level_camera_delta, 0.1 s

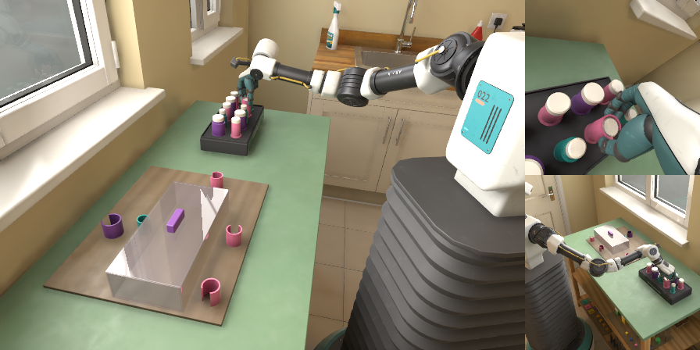R -35 501 1265, 0 100 0, -46 0 89, 31, tips 15 22 124, 25 68 126, 6 69 125, -10 43 56, -22 42 51. Base. Camera 616, 3 55 83, 100 -5 0

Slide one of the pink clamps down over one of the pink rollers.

R500517500500500500485t502514497i499492498m500495499r500500500l500500500 B500500500
